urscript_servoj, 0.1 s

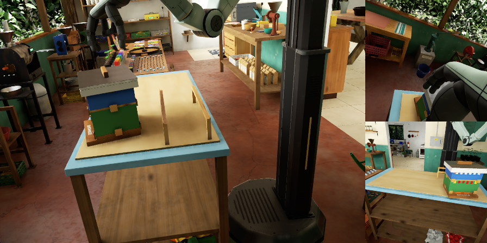R joints -36 44 91 -24 -107 49, 670 354 1267, 0 18 -98, 93 -37 -7, 79, tips 19 7 149, 31 105 150, 9 105 150, -14 48 80. Torso joints 837. Base. Camera 460 1326 1403, 0 -91 -40, -100 4 -8
servoj([-0.6288, 0.7687, 1.5822, -0.4248, -1.8686, 0.8472])
rq_move(79)
set_thumb([0.019, 0.007, 0.149])
set_index([0.031, 0.105, 0.150])
set_middle([0.009, 0.105, 0.150])
set_ring([-0.014, 0.048, 0.080])
set_torso([0.837])
set_base([0.000, 0.000, 0.0000])

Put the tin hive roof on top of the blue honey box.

servoj([-0.6897, 0.7440, 1.6463, -0.3858, -1.8902, 0.7839])
rq_move(80)
set_thumb([0.020, 0.007, 0.149])
set_middle([0.009, 0.106, 0.150])
set_base([0.000, 0.000, 0.0004])
